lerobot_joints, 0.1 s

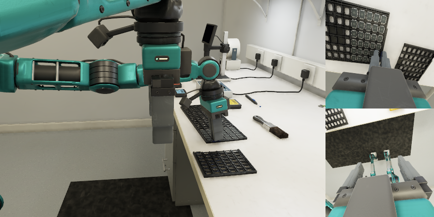R joints 117 18 -96 78 -66 98 -120, 475 -58 212, 0 0 -100, 0 -100 0, 94. L joints 81 15 -55 29 58 -87 16, 674 244 23, 17 -5 -98, 10 -99 7, 9. Torso joints 123. Camera 447 -430 376, 8 93 -36, 100 -9 0
{"right_j1.pos": 116.6, "right_j2.pos": 17.9, "right_j3.pos": -95.8, "right_j4.pos": 77.5, "right_j5.pos": -65.7, "right_j6.pos": 97.9, "right_j7.pos": -119.9, "right_grip.pos": 100, "left_j1.pos": 80.5, "left_j2.pos": 14.7, "left_j3.pos": -55.0, "left_j4.pos": 29.2, "left_j5.pos": 58.3, "left_j6.pos": -86.6, "left_j7.pos": 15.7, "left_grip.pos": 9, "t1.pos": 123.5}

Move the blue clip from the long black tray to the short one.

{"right_j1.pos": 116.6, "right_j2.pos": 17.9, "right_j3.pos": -95.8, "right_j4.pos": 77.6, "right_j5.pos": -65.8, "right_j6.pos": 97.8, "right_j7.pos": -119.9, "right_grip.pos": 100, "left_j1.pos": 81.6, "left_j2.pos": 12.4, "left_j3.pos": -57.6, "left_j4.pos": 27.7, "left_j5.pos": 55.3, "left_j6.pos": -87.0, "left_j7.pos": 16.7, "left_grip.pos": 10, "t1.pos": 123.8}
